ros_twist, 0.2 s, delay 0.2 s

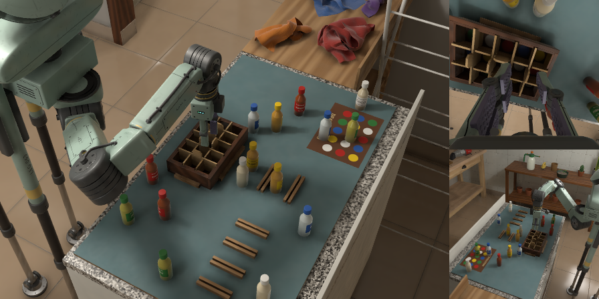R 532 127 150, 1 1 -100, 28 -96 -1, 36. Base. Camera 1096 -781 1273, -33 58 -74, 87 49 0

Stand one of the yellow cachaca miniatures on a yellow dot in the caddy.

twist: {linear: {x: 0.060, y: 0.036, z: 0.002}, angular: {x: 0.02, y: 0.01, z: 0.68}}
gripper: {position: 0.036}
cmd_vel: {linear: {x: 0.000, y: 0.000}, angular: {z: 0.00}}
